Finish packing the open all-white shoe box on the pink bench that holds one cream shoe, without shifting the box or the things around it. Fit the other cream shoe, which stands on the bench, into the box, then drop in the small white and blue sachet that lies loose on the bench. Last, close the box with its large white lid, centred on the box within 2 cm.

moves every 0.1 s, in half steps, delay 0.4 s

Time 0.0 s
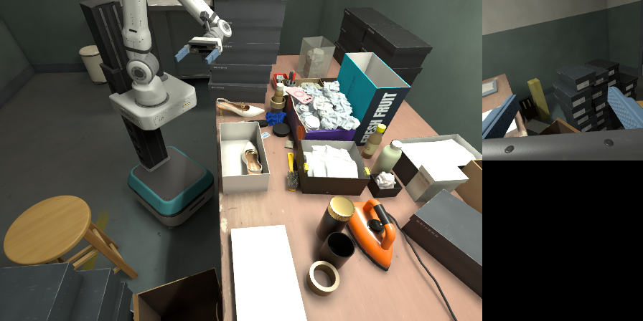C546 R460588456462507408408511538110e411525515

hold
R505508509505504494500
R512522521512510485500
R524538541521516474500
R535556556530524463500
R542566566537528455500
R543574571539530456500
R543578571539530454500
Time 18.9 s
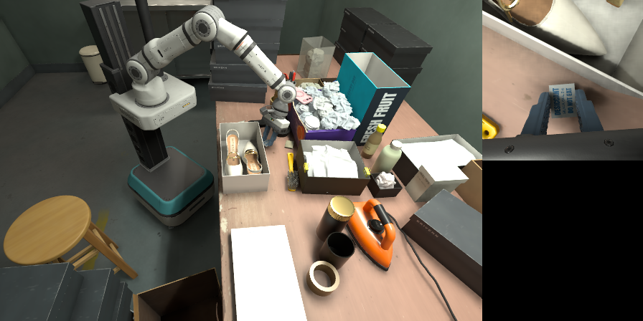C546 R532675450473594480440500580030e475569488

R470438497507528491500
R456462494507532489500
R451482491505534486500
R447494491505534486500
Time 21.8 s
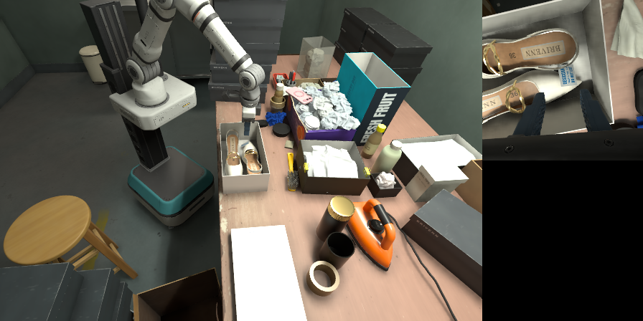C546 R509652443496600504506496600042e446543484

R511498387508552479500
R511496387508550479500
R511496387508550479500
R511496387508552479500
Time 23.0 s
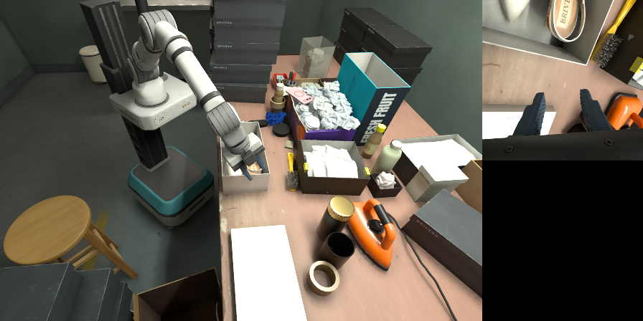C546 R517644373545589500582459539042e441567446

R508548396508556477500
R507564406508556477500
R504572416508552479500
R504564436506542482500
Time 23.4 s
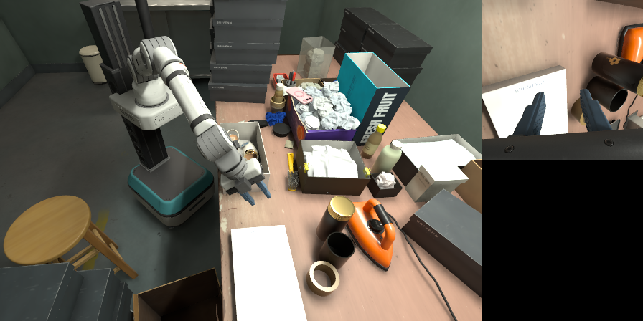C546 R518646352554583488584446507042e441579438

R504548456503530488500
R504524478501516494500
hold
hold
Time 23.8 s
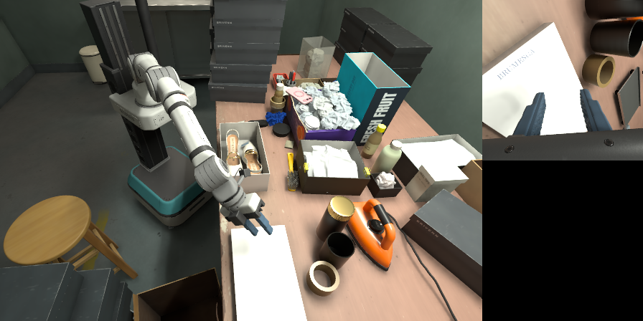C546 R519658332558576471570435472042e442599430

R500498502500500500500
hold
R500500500
hold
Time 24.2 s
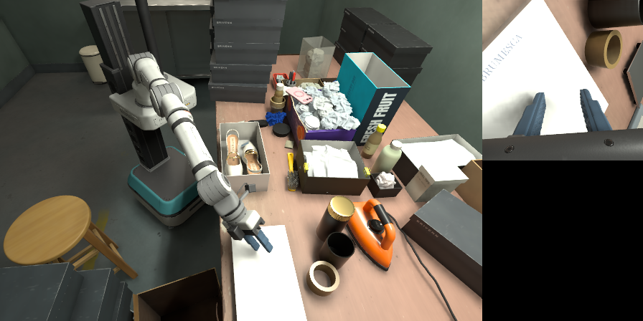C546 R520665326558573464562432461042e442609428

hold
R500502500
R498520500
R496536502
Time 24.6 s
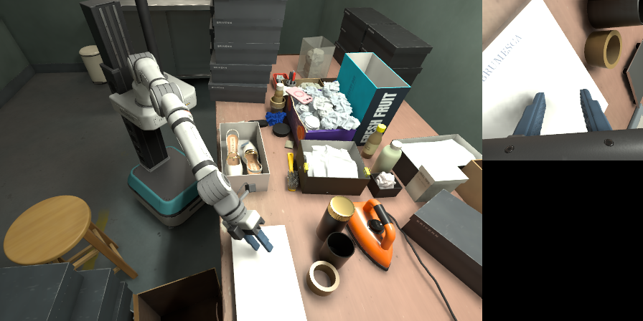C546 R520665326558573464562432461042e442609428

R491532507
R482514514
R476508522500500500503
R469508525
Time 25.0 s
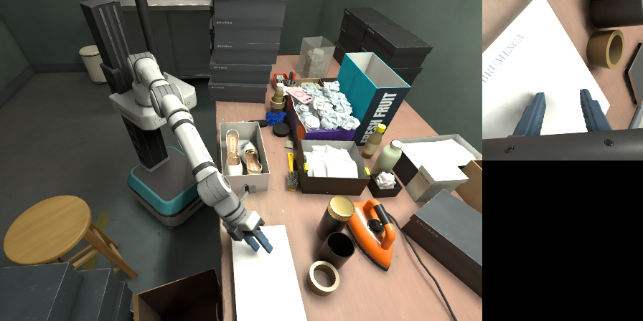C546 R520668326558573464562432461042e442610428

R467506529
R465506533
R462508534
R462506534
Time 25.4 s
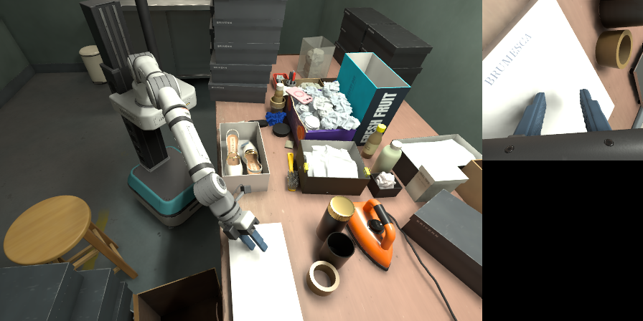C546 R516670329558572463561431461041e441602429

R465506531
R467506529
R471506525
R476506522
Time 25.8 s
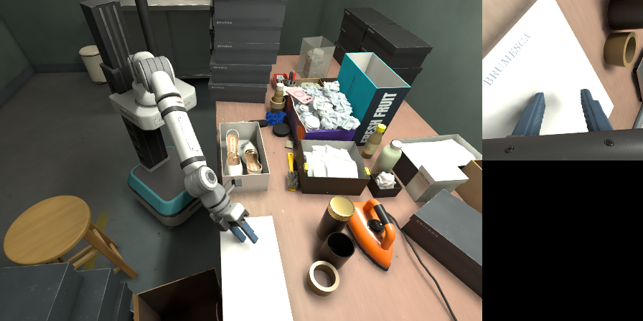C546 R509669335558572463561431462044e438589432

R487506513
hold
R498506502
hold
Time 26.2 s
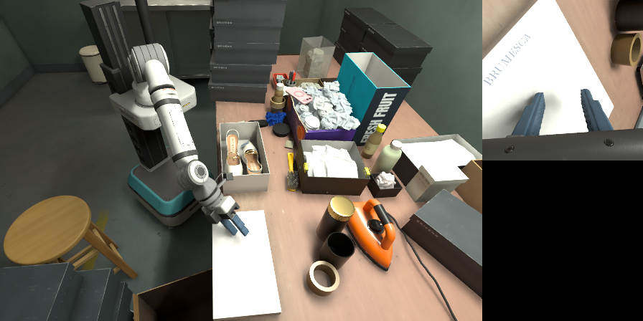C546 R503669340558572463561431462044e435580434

R500498500500500500500
R496490500498498496500
R488482499497494490500
R475474493494488479500
R463474484491484473503
R454482473489484469500
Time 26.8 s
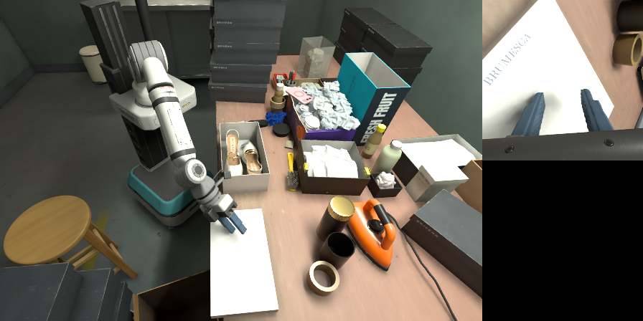C546 R502669341559572463561431462045e433578435

R449492467489484469506
R445496464489482469500
R443498466489482469500
R443500466489484469500
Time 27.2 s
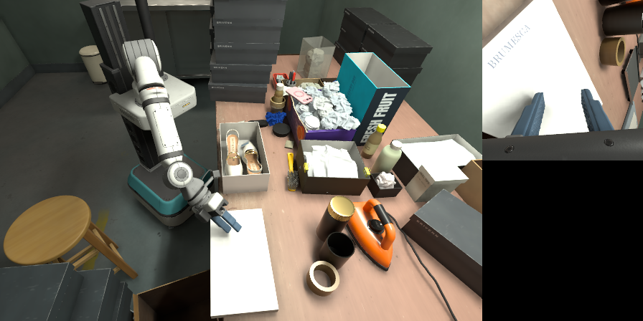C546 R498665340570563465555422469045e428577433

R447504469489484469503
R456516474489482469500
R468530483489482469500
R483550492489484469500
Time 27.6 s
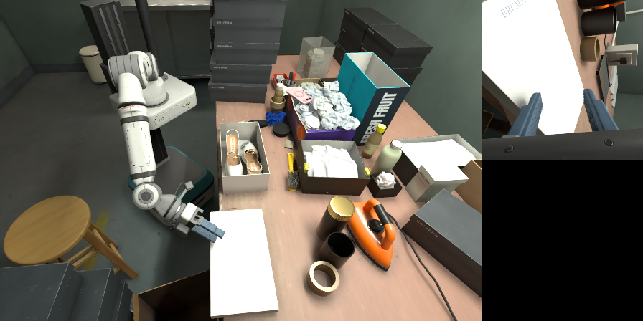C546 R487663333586543471539410481051e418586425

R494564499489484469500
R500560504490488475500
R500544504494492481500
R502518502497496490500
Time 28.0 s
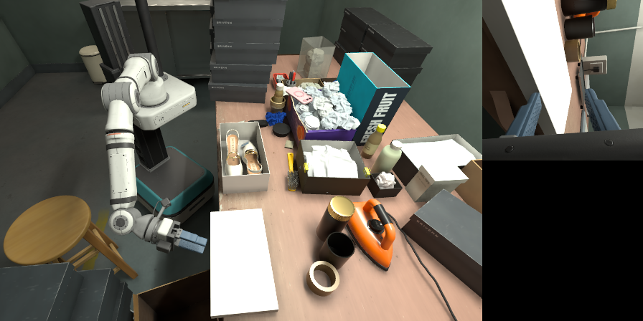C546 R477666327596520479519402492054e410605418

hold
hold
R500498502500500500500
hold
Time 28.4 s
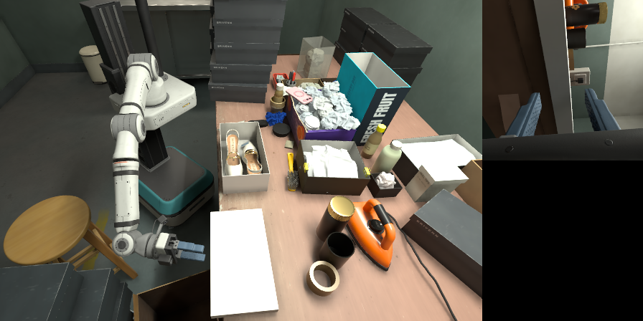C546 R476678327599502488502400500054e408633416

R500500500
hold
hold
R506498501
